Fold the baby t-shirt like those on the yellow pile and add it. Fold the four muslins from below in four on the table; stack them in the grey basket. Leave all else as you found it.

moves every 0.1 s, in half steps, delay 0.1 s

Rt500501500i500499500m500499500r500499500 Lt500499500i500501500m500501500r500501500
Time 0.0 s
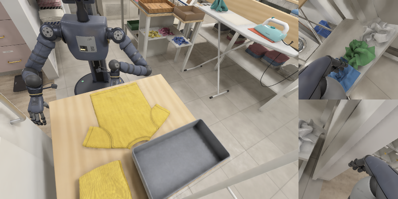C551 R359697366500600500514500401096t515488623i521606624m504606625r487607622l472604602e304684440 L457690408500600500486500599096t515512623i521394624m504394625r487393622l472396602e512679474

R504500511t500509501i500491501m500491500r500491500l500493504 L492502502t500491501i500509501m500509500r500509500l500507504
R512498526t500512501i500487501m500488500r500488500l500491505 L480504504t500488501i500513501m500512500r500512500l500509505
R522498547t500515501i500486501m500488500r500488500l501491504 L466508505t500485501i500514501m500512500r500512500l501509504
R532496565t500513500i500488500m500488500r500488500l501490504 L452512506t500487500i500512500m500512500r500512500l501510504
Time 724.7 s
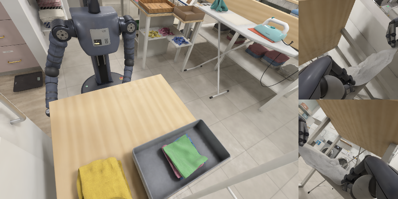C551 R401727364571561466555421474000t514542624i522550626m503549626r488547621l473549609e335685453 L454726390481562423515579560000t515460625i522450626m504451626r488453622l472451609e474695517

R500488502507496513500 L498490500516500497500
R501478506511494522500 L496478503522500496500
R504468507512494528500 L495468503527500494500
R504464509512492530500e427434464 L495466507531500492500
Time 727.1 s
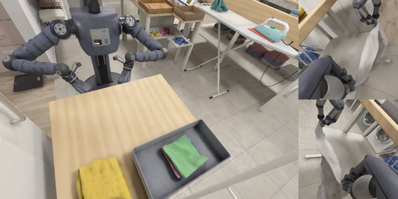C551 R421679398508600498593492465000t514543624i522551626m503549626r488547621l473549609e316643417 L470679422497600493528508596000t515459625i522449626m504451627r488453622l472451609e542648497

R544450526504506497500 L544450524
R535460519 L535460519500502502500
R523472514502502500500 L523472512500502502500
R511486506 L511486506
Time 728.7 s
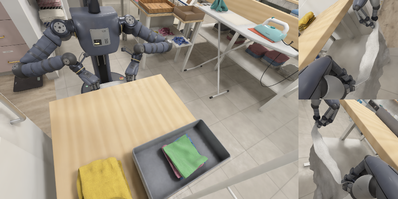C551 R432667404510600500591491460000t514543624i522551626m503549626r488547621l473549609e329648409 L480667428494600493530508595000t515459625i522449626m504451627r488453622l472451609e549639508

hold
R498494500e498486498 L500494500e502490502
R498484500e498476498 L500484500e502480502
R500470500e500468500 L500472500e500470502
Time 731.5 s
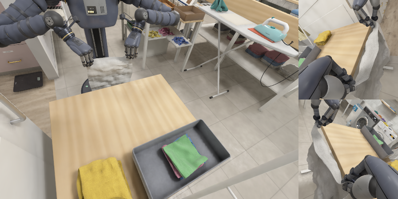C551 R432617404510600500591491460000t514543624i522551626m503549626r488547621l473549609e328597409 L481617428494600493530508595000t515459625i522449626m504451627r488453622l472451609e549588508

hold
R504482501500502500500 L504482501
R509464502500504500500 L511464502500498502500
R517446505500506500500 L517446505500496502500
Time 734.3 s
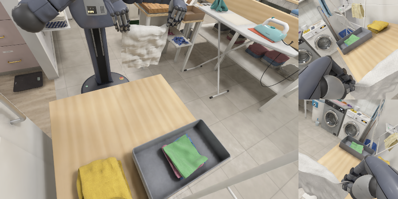C551 R479570413526596508557491418000t515544624i522551626m504549626r488547621l473549609e391563391 L532570439479597485470508595000t515458624i522449626m504451626r488453622l472451609e552565538

hold
hold
hold
hold
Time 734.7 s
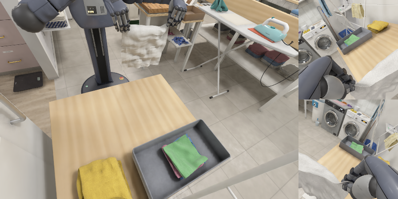C551 R479570413526596508557491418000t515544624i522551626m504549626r488547621l473549609e391563391 L532570439479597485470509595000t515458624i522449626m504451626r488453622l472451609e552565538

hold
hold
hold
hold
B504500500
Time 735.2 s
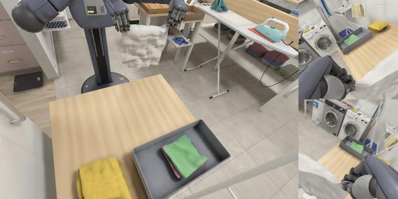C551 R479570413526596508557491418000t515544624i522551626m504549626r488547621l473549609e391563391 L532570439479597485470509595000t515458624i522449626m504451626r488453622l472451609e552565538

B515500500
B530500500
B544500500
B553500500
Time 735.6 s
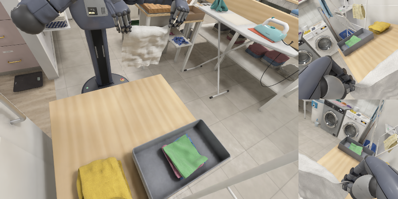C551 R481570409526596507557490419000t515544624i522551626m504549626r488547621l473549609e394563386 L534569435479597484470509595000t515458624i522449626m504451626r488453622l472451609e555565533

B557500500
B554500500
B546500500
B534500500
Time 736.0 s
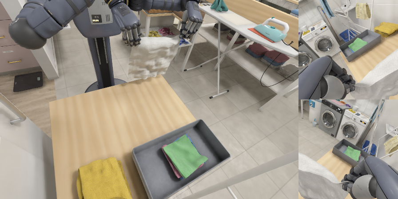C551 R494571384526596508557491418000t515544624i522551626m504549626r488547621l473549609e404563365 L546571410479597485470508595000t515458624i522449626m504451626r488453622l472451609e565565512

R497496507 B519500500
hold
hold
hold
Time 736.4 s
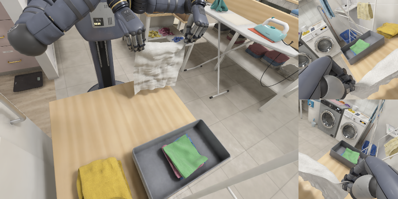C551 R497570378526596508557492418000t515544624i522551626m504549626r488547621l473549609e409563356 L549571404479597485470508595000t515458624i522449626m504451626r488453622l472451609e570565503

hold
hold
hold
hold
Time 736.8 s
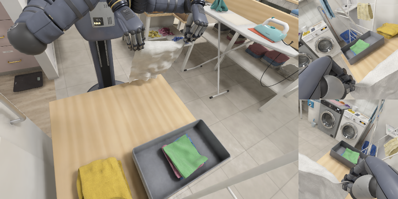C551 R497570378526596508557491418000t515544624i522551626m504549626r488547621l473549609e408563356 L549570404479597485470508595000t515458624i522449626m504451626r488453622l472451609e569565504

hold
hold
hold
hold
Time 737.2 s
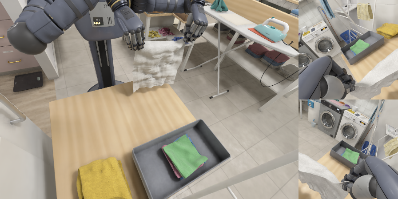C551 R497570379526596508557491418000t515544624i522551626m504549626r488547621l473549609e408563356 L549570405479597485470509595000t515458624i522449626m504451626r488453622l472451609e569565504

hold
hold
hold
hold
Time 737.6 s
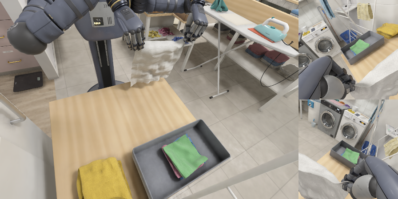C551 R497570379526596508557491418000t515544624i522551626m504549626r488547621l473549609e408563356 L549570405479597485470509595000t515458624i522449626m504451626r488453622l472451609e569565504

hold
hold
hold
hold
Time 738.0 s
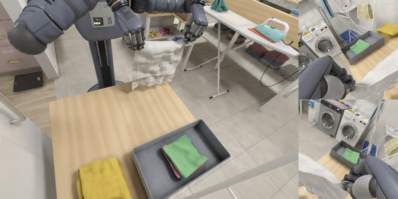C551 R497570379526596508557491418000t515544624i522551626m504549626r488547621l473549609e408563356 L549570405479597485470509595000t515458624i522449626m504451626r488453622l472451609e569565504

hold
hold
hold
hold
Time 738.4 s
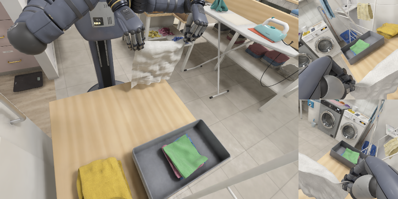C551 R497570379526596508557491418000t515544624i522551626m504549626r488547621l473549609e408563356 L549570405479597485470509595000t515458624i522449626m504451626r488453622l472451609e569565504

hold
hold
hold
hold
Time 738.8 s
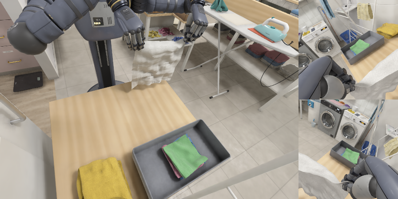C551 R497570379526596508557491418000t515544624i522551626m504549626r488547621l473549609e408563356 L549570405479597485470509595000t515458624i522449626m504451626r488453622l472451609e569565504

hold
hold
hold
hold
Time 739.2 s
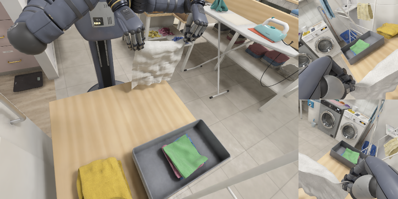C551 R497570379526596508557491418000t515544624i522551626m504549626r488547621l473549609e408563356 L549570405479597485470509595000t515458624i522449626m504451626r488453622l472451609e569565504

hold
hold
hold
hold
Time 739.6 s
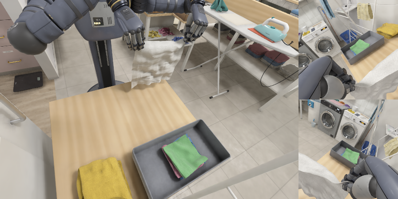C551 R497570379526596508557491418000t515544624i522551626m504549626r488547621l473549609e408563356 L549570405479597485470509595000t515458624i522449626m504451626r488453622l472451609e569565504

hold
hold
hold
hold
hold
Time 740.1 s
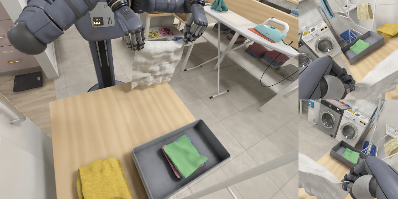C551 R497570379526596508557491418000t515544624i522551626m504549626r488547621l473549609e408563356 L549570405479597485470509595000t515458624i522449626m504451626r488453622l472451609e569565504

hold
hold
R500512502502500502500 L500512500502500502500
R502524502505498503500 L502524502506502501500
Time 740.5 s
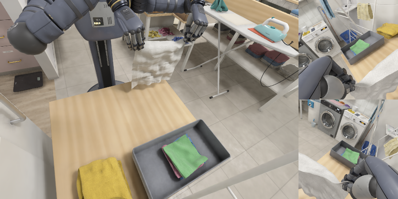C551 R497570379526596508557491418000t515544624i522551626m504549626r488547621l473549609e408563356 L549570405479597485470509595000t515458624i522449626m504451626r488453622l472451609e569565504

R504536499509496506500 L504536499511502502500
R507542494512496508500 L505542495513502503500
R510544482512498508500 L510542482513502503500
R516538468509498506500 L516538468511502502500
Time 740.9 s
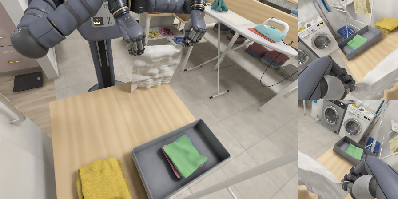C551 R497577379522597514559498420000t515544624i522551626m504549627r488547621l473549609e408567357 L549577405477597492471502596000t515458624i522449626m504451627r488453622l472451609e570566503

R519534461507498505500 L517534462509502502500
R519532461505498503500 L519532461506502501500
R519532461503498504500 L519530461504502501500
R519530461503500504500 L519530461504500501500
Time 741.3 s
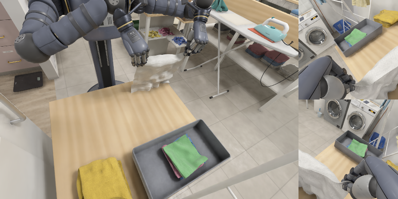C551 R501585372518596520561506421000t515544624i522551626m504549627r488547621l473549609e408572357 L553585398475597499473494596000t515458624i522449626m504451627r488453622l472451609e571570494

R519530461505500503500 L519530461504500501500
R519530461 L518530459504502501500
R519528461502498502500 L518528459504502501500
R519528461505498503500 L519528461504500501500
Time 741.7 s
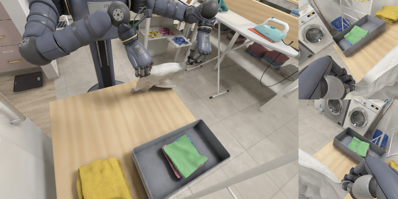C551 R505592363515596523561509421000t515544624i522551626m504549627r488547621l473549609e409575357 L557591389474597502474491596000t515458624i522449626m504451627r488453622l472451609e571574486

R519528461 L519528461504500501500
R519530461504500501500 L519530461504502501500
R519532461502500502500 L517532464504502499500
R519532463502500502500e513500503 L517532464502500500500
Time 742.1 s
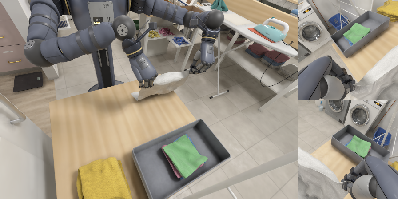C551 R509598355513596526562513422000t515544623i522551626m504549627r488547621l473549609e411577359 L561598381473596506475487596000t515458624i522449626m504451627r488453622l472451609e570576476

R517532466502500502500 L517532464502500500500
R517532464 L517532464502500500500e493502465
R517534464500500502500 L517534464502500500500
R517534466 L517534466502500500500
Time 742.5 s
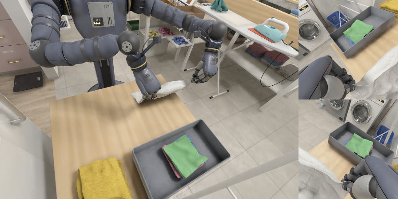C551 R513605347511595528562515423000t515544623i522551626m504549627r488547621l473549609e414578360 L565605373473596509476485596000t515458624i522449626m504451627r488453622l472451609e568578469

R516536468502500500500 L516536468
R514538469 L516536468
R514538469500500500500 L514538471500500500500
R514536471 L512538471
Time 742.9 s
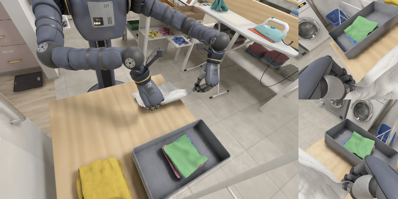C551 R517613340511595529562517423000t515544623i522552626m504549627r488547621l473549609e419580362 L569613366472596510476483596000t515458624i522449626m504451627r488453622l472451609e566580462

R512530477 L512532477
R507522486 L507522486
R503510493 L503510495
hold
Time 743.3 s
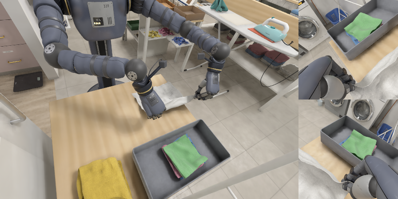C551 R519620335510595529562517423000t515544623i522552626m504549627r488547621l473549609e422581364 L571620361472596510476483596000t515458624i522449626m504451627r488453622l472451609e563582457

hold
hold
hold
hold
R494496509496502499500 L496496509496498499500
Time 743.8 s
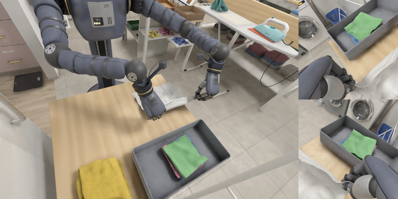C551 R519620335511595529562516423000t515544623i522552626m504549627r488547621l473549609e422581364 L571620361473596510476483596000t515458624i522449626m504451627r488453622l472451609e563583457

R488492521491502498500 L488492519491496496500
R480490533487504495500 L482488532486494493500
R476486542482506491500 L476486542484494491500
R475490546482508490500 L475490546482494491500
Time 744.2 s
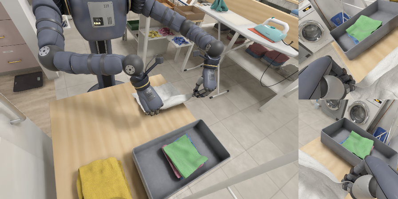C551 R516618339514597521560508421000t515544623i522551626m504549627r488547621l473549609e417583362 L569618365476597502472492596000t515458624i522449626m504451627r488453622l472451609e566584464

R475496546482508490500e457514490 L475496546480494492500
R477502546484506491500 L477500546480494492500
R477504546486504491500 L479502545482496493500
R477508546485504489500 L479506545483496495500
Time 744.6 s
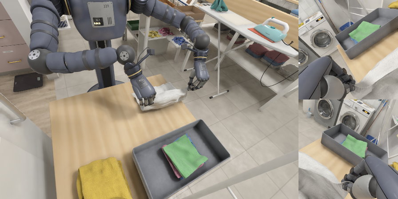C551 R512618349522597507556493418000t515544624i522551626m505549626r488547621l473549609e408587360 L564618375483598486468508594000t515458624i522449626m504451627r488453622l472451609e568584482

R476510544485504489500 L479510545483496495500
R483508536488502492500 L481510537485498497500
R489508525491502496500 L487508525489500498500
R494506511 L494506511
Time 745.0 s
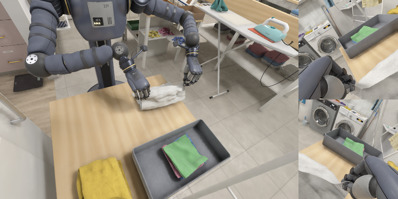C551 R507619357529596497553481418000t515544624i522551626m505549626r488547621l473549609e402592361 L560619383487596475467520592000t515458624i522449626m504451626r488453622l472451609e568582496

L498502502
hold
R500498500
hold
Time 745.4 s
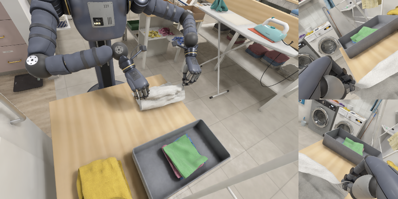C551 R507620357530595496553480418000t515544624i522551626m505549626r488547621l473549609e401593361 L559620383487596474467521592000t515458624i522449626m504451626r488453622l472451609e568582499

hold
R495504507498500498500 L495504507498498498500
R491510516495500497500 L491510514495498497500
R485518526491500496500e489512504 L485516526493500493500
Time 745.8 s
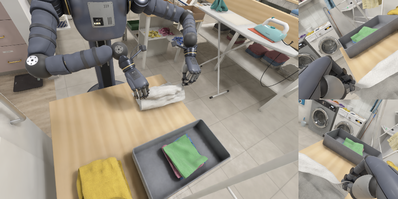C551 R507620358530595495553479418000t515544624i522551626m505549626r488547621l473549609e401594361 L559620384488595473466522592000t515458624i522449626m504451626r488453622l472451609e568581499

R482522530487502495500 L482522530488500492500
R480524533487502495500 L482526532488500492500
R482526532489502496500 L482526532489500494500
R484528530489502496500 L484526532489498494500
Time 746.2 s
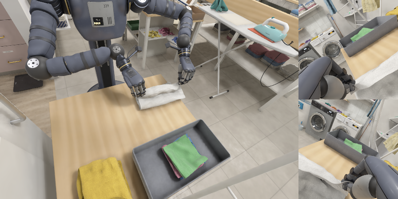C551 R503625365534593486551470420000t515544624i522551626m505549626r488547621l473549609e398598362 L555625390493594466468530590000t515458624i522449626m504451626r488453622l472451609e567579507

R486528531491502494500 L484528532489498496500
R484530532491502494500 L484530530489498498500
R484530530491502494500 L486530529489498498500
R486532529493502493500e490522512 L488530529491498496500
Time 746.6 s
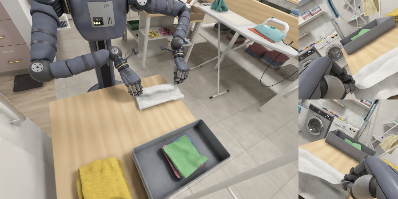C551 R500631371537590479549462422000t515544624i522551626m505549626r488547621l473549609e397604365 L552631397496591458467538586000t515458624i522449626m504451626r488453622l472451609e566577513

R487530527493502493500 L485530528491498496500
R490524520 L488524523491498498500
R493518516495500497500 L493516516
R495508507 L497508507
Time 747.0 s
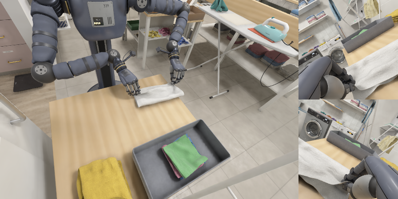C551 R497636376540588474546456423000t515544624i522551626m505549626r488547621l473549609e395609368 L549637402498588452467544583000t515458624i522449626m504451626r488453622l472451609e564576517

hold
R500500500
hold
L498498500
R498498502 L498496502498500498500
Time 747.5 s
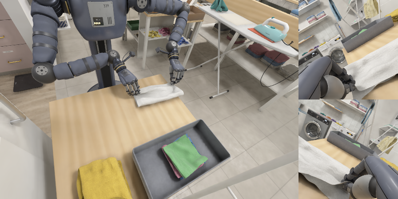C551 R497637376541587473546455423000t515544623i522551626m505549626r488547621l473549609e394610369 L549637402498588452467544583000t515458624i522449626m504451626r488453622l472451609e564576517

R497494505498502498500 L497494505496500499500
R496492509 L495494507496500499500
R494494511495502497500 L496494509496498499500
R493498514493502495500 L496498511493498497500
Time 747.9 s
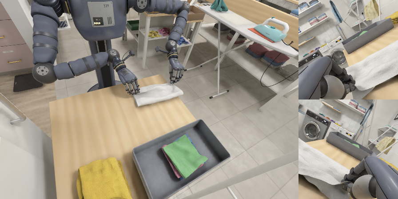C551 R497636377541587472545454424000t515544623i522551626m505549626r488547621l473549609e395610369 L549636403499587450467546582000t515458624i522449626m504451626r488453622l472451609e564575518

R493500516493502495500 L494500511491498498500
R494502511495500495500 L494502509491500498500
R496502509495500497500 L495502507
L497502505498500498500
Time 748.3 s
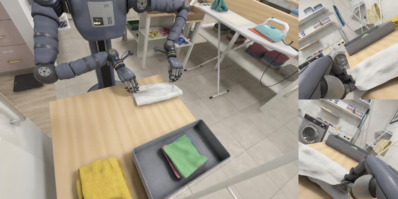C551 R495636380544584468543449426000t515544624i522551626m505548626r488547621l473549609e395612371 L548636405501584445467552579000t515458624i522449626m504451626r488453622l472451609e564574519

hold
hold
hold
R498500500t505533481i497478489m501490493r500502501l499502500 L500500502t505464479i497521489m501510493r499498500l500498500
R495500503t503514492i499495497m500502497r499509501l498510501 L499500506t502486492i498504497m500495498r499492500l498490501
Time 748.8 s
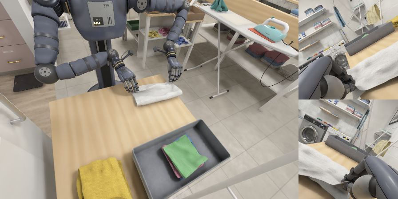C551 R495636381544583467543448426000t515544624i522551626m504548626r488547621l473549609e395613371 L547636406501583445467552579000t515458624i522449626m504451626r488453622l472451609e564574519

R493500506t501490500i500511500m500516501r499521502l499518501 L500500508t500514500i499484500m499484500r499481501l499479501
R493500507t501480501i499517500m501517500r499518500l500520500 L500500508t500524501i500479500m499474501r500479501l500478500
R493500507t501476502i499518499m501516500r501509499l501512499 L500500508t501528502i500478499m500480500r501486500
R495502505t500486501i499510499r501505499l501506499 L498500509t500514500i500489499m500490499r501490499l501492499
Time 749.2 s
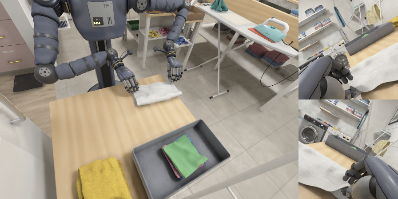C551 R494636382544583467542448426017t515532624i521564626m503564626r487566622l472568610e394613371 L547636407501583445468552579028t515473624i521432626m504430627r487433623l471429610e564572520

R495500505t500496501i500503500m501504500e499498496 L498500509t500504500i500497500l501496499
R493500506t500501500i500499500e499496496 L499500506t500499500
R493500506l500501500 L499500506i500501500
R493498506 L500498508r500499500
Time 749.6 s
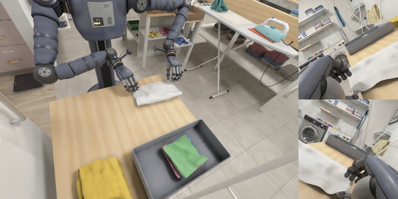C551 R492636383544583467543448426031t515524624i521570625m504570625r487570622l472571609e394613371 L547636409501583445467552579042t515481624i521425626m504425625r488426622l472424609e564570520

R489490506500496502500 L500492512504504499500
R485482507499490506500 L503486514506510499500
R483474506496484509500 L509480514510516498500
R485468505494482509500 L513476516514520497500e496430501
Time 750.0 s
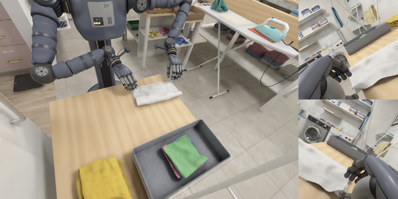C551 R490634384543584469548449428030t515524624i521570625m504570625r487570622l472572609e392612370 L547634412499585447472550582041t515481624i521426625m504425625r488425622l472424609e564563520

R493470504491482506500 L521474512514522497500e491442508
R500474502488484502500 L526476509514524497500e490458510
R504478499488484500500 L530480506516524499500
R508482498487486499500 L531484504516522499500
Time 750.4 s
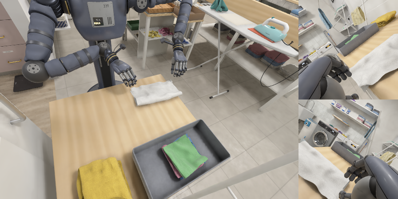C551 R489628385544584468558446439030t515524624i521570625m504570625r487570622l472572609e389606366 L552629415493590457487542590041t515481624i521426625m504425625r488425622l472424609e563551521

R510488498489488498500 L529486500512518498500
R508494498491492498500 L520490498508512498500
R504498499496496499500 L510496498504506499500
R502500500
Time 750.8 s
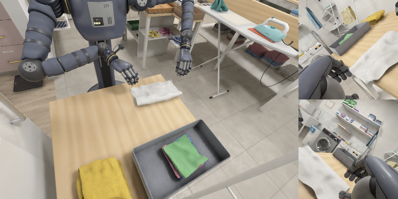C551 R491625385548581465562441448030t515524624i521570625m504570625r487570622l472572609e388603364 L557627415490593466498534594041t515481624i521426625m504425625r488425622l472423609e562552523

L500500500
hold
hold
R504500499500498500500 L511500504500506500500
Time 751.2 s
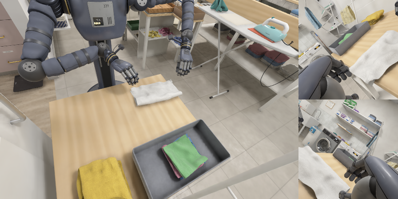C551 R491625384548581465562441448030t515524624i521570625m504570625r487570622l472572609e388603364 L557627415490593466499534594041t515481624i521426625m504425625r488425622l472423609e562552523

R508500498 L519500502500512500500
R514500499498496498500e509494496 L528498498500522498500
R518502498495494497500e510494498 L537500501500528498500
R518504496493494497500e508496498 L538498498500532498500
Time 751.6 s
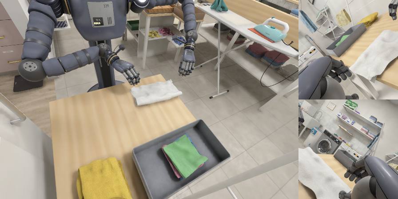C551 R493625384549580466563440450030t515524624i521570625m504570625r487570622l472572609e389603364 L562627415486594468510534594041t515481624i521426625m504425625r488425622l472423609e562557525

R516504499495494497500 L535498499500532498500
R514504499495494497500 L530498496499532496500
R512502500495494497500 L523498493497532496500
R506504499 L517502492494530499500
